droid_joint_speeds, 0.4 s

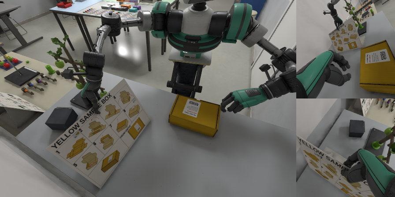R joints 112 47 -104 71 82 -78 132, 667 -331 1024, 44 40 -80, -6 -88 -47, 0, tips 16 40 123, 20 52 125, 7 51 124, -12 48 121, -28 51 109. L joints 43 60 -25 105 105 -71 -43, 487 204 999, 9 -25 -96, -32 91 -26, 12, tips 15 -33 124, 24 -61 125, 7 -61 125, -10 -40 66, -22 -39 60. Torso joints 250. Base. Camera 923 22 1497, -61 -25 -75, -31 95 -6

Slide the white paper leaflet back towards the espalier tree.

[0.10, 0.40, 0.03, 0.90, -0.12, -0.15, 0.40, 1.00, 0.000, 0.000, 0.000, -0.001, -0.004, -0.002, 0.000, 0.000, 0.000, 0.000, 0.000, 0.000, 0.000, 0.000, 0.000, 0.01, 0.00, 0.00, 0.00, 0.00, 0.00, 0.00, 0.87, 0.000, 0.000, 0.000, 0.000, 0.000, 0.000, 0.000, 0.000, 0.000, 0.000, 0.000, 0.000, 0.000, 0.000, 0.000, -0.002, 0.000, 0.000, 0.000]
